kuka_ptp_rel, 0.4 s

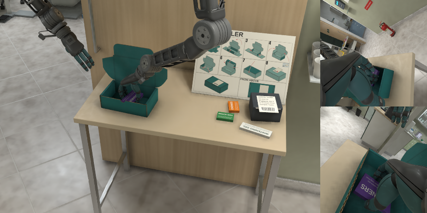R joints -15 21 -66 81 16 -22 -34, 49 29 841, 1 0 -100, 7 100 0, 53, tips 15 13 124, 21 81 125, 4 81 125, -13 80 121. L joints -36 74 -52 116 106 -12 -152, 26 237 983, 33 -22 -92, 54 84 0, 73, tips 15 -3 124, 21 -91 126, 4 -90 125, -13 -92 121. Torso joints 688. Base. Camera -1166 -656 1807, 74 33 -59, 40 -92 -1

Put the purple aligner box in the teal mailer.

R: PTP_REL {A1 2.01, A2 -1.73, A3 -1.64, A4 -5.44, A5 2.02, A6 3.18, A7 -0.82}
R: GRIP(38.2)
R: SET_thumb({thumb_x 0.0, thumb_y -1.4, thumb_z 0.0})
L: GRIP(73.0)
